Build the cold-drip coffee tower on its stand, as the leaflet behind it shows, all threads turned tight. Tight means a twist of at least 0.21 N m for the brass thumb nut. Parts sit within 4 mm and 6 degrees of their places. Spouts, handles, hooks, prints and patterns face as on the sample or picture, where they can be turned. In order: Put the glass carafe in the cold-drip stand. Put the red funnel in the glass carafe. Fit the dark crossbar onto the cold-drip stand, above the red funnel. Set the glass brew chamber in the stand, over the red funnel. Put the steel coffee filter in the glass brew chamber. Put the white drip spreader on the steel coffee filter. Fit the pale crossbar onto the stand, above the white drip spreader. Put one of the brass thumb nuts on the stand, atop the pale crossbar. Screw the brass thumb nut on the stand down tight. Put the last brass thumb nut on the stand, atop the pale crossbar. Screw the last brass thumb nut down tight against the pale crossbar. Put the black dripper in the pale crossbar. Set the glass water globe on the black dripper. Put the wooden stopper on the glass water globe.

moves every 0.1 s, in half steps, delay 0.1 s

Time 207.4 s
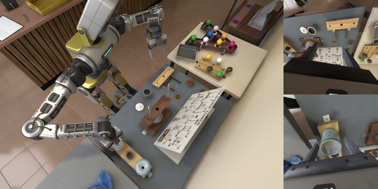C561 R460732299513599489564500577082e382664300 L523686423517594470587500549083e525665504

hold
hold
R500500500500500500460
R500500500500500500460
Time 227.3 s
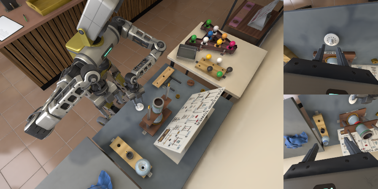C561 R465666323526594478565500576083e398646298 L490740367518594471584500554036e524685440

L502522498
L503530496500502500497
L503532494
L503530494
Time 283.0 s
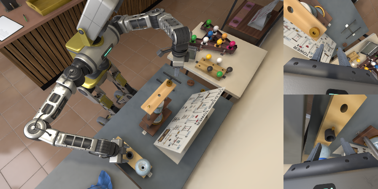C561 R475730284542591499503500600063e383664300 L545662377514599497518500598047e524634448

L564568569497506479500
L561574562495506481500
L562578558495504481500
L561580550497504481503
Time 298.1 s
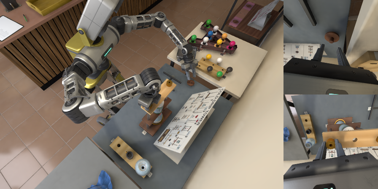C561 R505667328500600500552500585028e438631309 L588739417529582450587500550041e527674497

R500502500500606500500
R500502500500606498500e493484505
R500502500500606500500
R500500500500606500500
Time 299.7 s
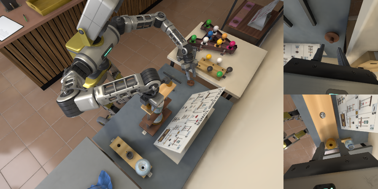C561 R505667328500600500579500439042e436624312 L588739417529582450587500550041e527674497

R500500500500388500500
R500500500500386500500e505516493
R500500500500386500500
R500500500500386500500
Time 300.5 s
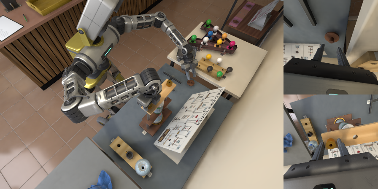C561 R505667328500600500546500589042e438632308 L588739417529582450587500550041e527674497

R500500500500386500500
R500500500500386500500
R500500498500386500500e505510497
R500500500500386500500
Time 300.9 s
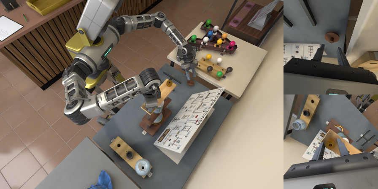C561 R505667328500600500465500594042e439634308 L588739417529582450587500550041e527674497

R500500500500386500500e498492502
R500502500498386500500
R500500500498386500500
R500500500500386502500e500498502
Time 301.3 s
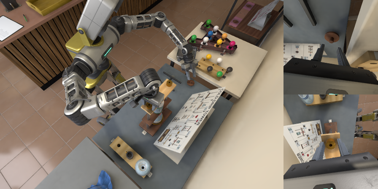C561 R505667328500600500407501537042e439635307 L588738417529582450587500550041e527674497

R500500500500388502500e497490504
R500498500500386500500
R500500500500386500500e498500500
R500502500500386500500e496494501
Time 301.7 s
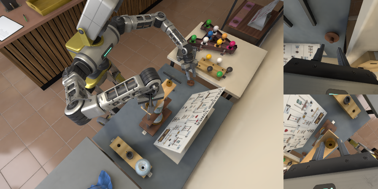C561 R505667328500600500406500466042e440634308 L588738417529582450587500550041e527674497

R500500502500386500500
R500500500500386500500e502508498
R500500498500386500500
R500500500500396500480
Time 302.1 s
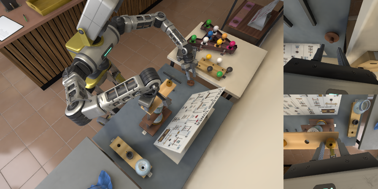C561 R505667328500600500472500404042e440635308 L588739417529582450587500550041e527674497

R500500500500438500500
R500500500500492500500
R500500500500550500500e498490502
R500500500500590500500
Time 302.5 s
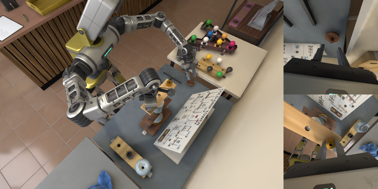C561 R505667328500600500507500400028e440637307 L588738417529582450587500550041e527674497

R500500500500610500492e493486503
R500500500500612500500
R500500500500612500500e493486505
R500500500500612500500
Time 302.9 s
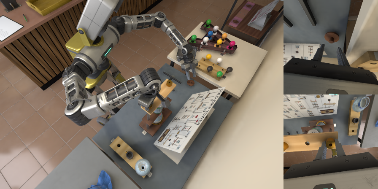C561 R505667328500600500431500428028e439633308 L588739417529582450587500550041e527674497

R500500500500614500500
R500500500500614498500e493484503
R500500500500612500500
R500500500500612500500
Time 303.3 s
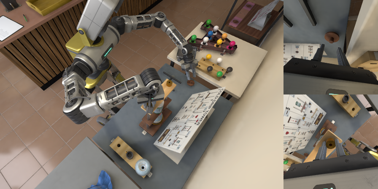C561 R505667328500600500400500502028e438630309 L588738417529582450587500550041e527674497

R500500500500612500500e493484507
R498500500500614500500
R498500500500614500500
R498500500500612500500e493484507
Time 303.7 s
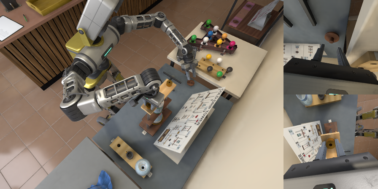C561 R505667328500600500434500575028e437628310 L588739417528582450587500550041e527674497

R498500500498612500500
R498500500498612500500
R498500500500612500500e493480509
R498500500498612500500
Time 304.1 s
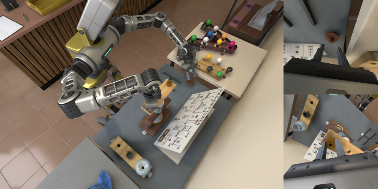C561 R505667328500600500500500600028e436625311 L588739417528582450587500550041e527674497

R498500502498614500500
R498500502500614500500e494480511
R498500502500612500500
R498500502500612500500
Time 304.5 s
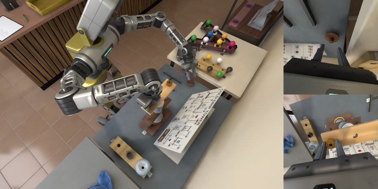C561 R505667328500600500580500560028e434620314 L588739417529582450587500550041e527674497

R498500502500612500500e496478515
R498500502500612500500e498488510
R500500502500612500500
R500500502500612500500e502502500
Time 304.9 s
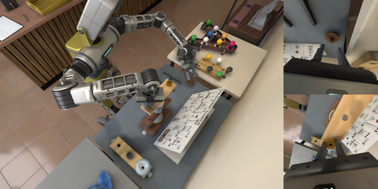C561 R505667328500600500600500492028e434617316 L588739417529582450587500550041e527674497

R500500502500612500500
R500500502500606500500
R500500502500568500500
hold
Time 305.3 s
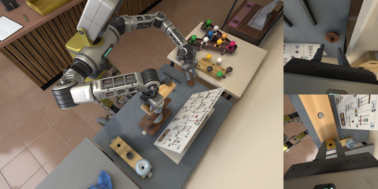C561 R505667328500600500558500419028e434616317 L588739417529582450587500550041e527674497

hold
hold
R500500502500462500514
R500500502500424500500
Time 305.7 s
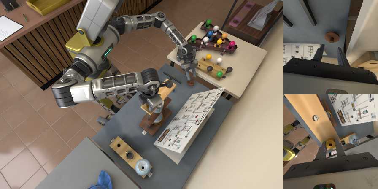C561 R505667328500600500555500416028e434616317 L588739417529582450587500550041e527674497

R500500500500400500500e504516486
R500500498500392502500
R500500498500388500500
R500502500500386500500e504520488
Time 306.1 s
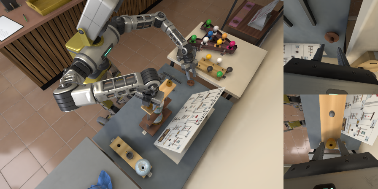C561 R505667328500600500594500467042e434619315 L588738417529582450587500550041e527674497

R500500500500386500500
R500498500500386500500
R500500500500386500500e506516491
R500502500500386502500
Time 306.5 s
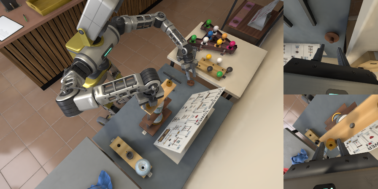C561 R505667328500600500582500557042e436625311 L588739417529582450587500550041e527674497

R500500500500386502500e505514493
R500500498500386500500
R500500500500386500500e503514492
R500502500500386500500
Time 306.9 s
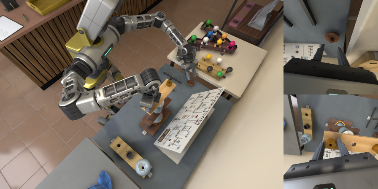C561 R505667328500600500513500599042e437628310 L588738417529582450587500550041e527674497

R500500500500386500500
R500500500500386500500e505512497
R500500500500386500500
R500500502500386500500
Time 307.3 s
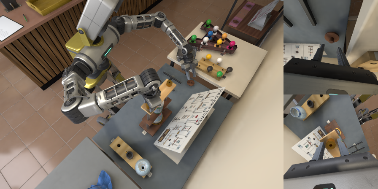C561 R505668328500600500435500576042e438631309 L588739417528582450587500550041e527674497

R500500500500388500500e505510497
R500500500500386500500
R500498500498386500500
R500502500500386500500e505512497
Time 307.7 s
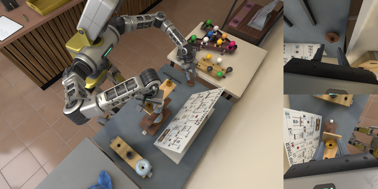C561 R505667328500600500400500503042e439634308 L588738417529582450587500550041e527674497

R500502500500386500500e500498500
R500500500500386500500e498494502
R500498500500386500500
R500500500500386500500e504508499
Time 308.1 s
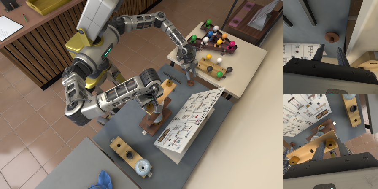C561 R505667328500600500430500428042e439635308 L588739417529582450587500550041e527674497

R500500500500386500500
R500500500500396500480
R500500500500438500500
R502500500500492500500
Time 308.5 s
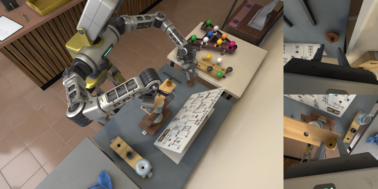C561 R505667328500600500494500400028e440637307 L588739417529582450587500550041e527674497

R502502500500550500500e495486503
R500502500500590500492
R500502500500610500500
R500502500500614500500
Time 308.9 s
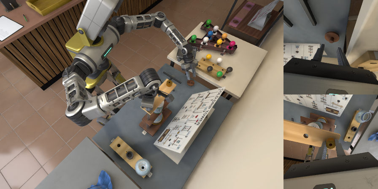C561 R505667328500600500459500409028e439635308 L588738417529582450587500550041e527674497

R500502500500614500500e493486503
R500502500500612500500
R500502500500612500500
R500502500500612500500e495486505
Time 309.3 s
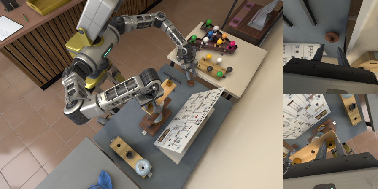C561 R505667328500600500409500459028e439633308 L588739417529582450587500550041e527674497

R500502498500612500500
R500502498500614500500
R498502500500614500500e493484505
R498502500500612500500
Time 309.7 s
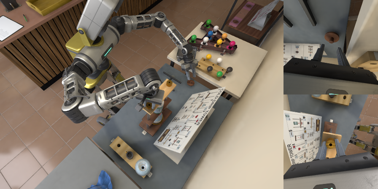C561 R505667328500600500408500539028e438631309 L588739417529582450587500550041e527674497

R498502500500612500500e493482507
R498502500500612500500
R498502500500612500500
R498502500500614500500e494482509
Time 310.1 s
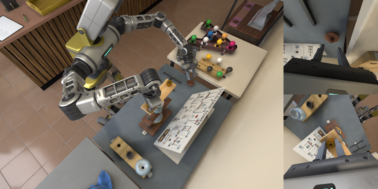C561 R505668328500600500476500597028e436626311 L588739417529582450587500550041e527674497

R498502500500614500500
R498502500500612500500
R498502502500612500500e494480511
R498502502500612500500
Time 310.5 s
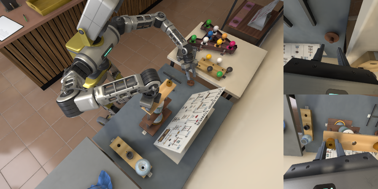C561 R505668328500600500555500583028e435622313 L588739417529582450587500550041e527674497

R498502502500612500500
R498502502500612500500e496478514
R498502502500612500500
R498502502500612500500
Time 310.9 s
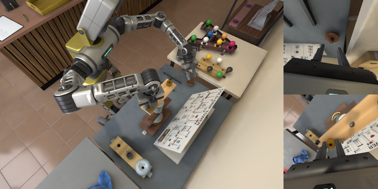C561 R505668328500600500599500516028e434618315 L588738417529582450587500550041e527674497

R500502502500612500500e499494504
R500502502500614500500
R500502502500614500500
R500502502500604500500e495480517
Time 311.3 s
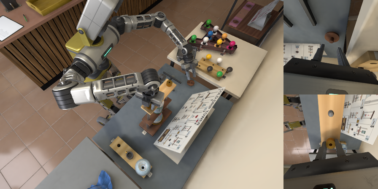C561 R505668328500600500585500447028e434617316 L588738417529582450587500550041e527674497

R500502502500566500500
R500502502500526500500
hold
hold
